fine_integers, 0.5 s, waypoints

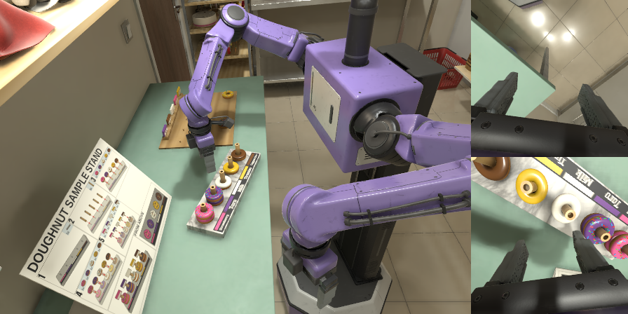R 489 -42 112, 0 1 -100, -19 98 1, 70. L 334 440 171, 0 0 -100, -34 94 0, 94. Base. Camera 472 741 780, -7 -76 -65, -98 18 -10
48870,-4242,11178,-2963,31245,87,6993,33450,43968,17103,5478,-30918,-30,9400,0,0,0

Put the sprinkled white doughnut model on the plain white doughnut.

49084,-24707,7689,-2956,31294,11,6993,33419,44009,17085,5480,-30923,-41,9400,0,12,3
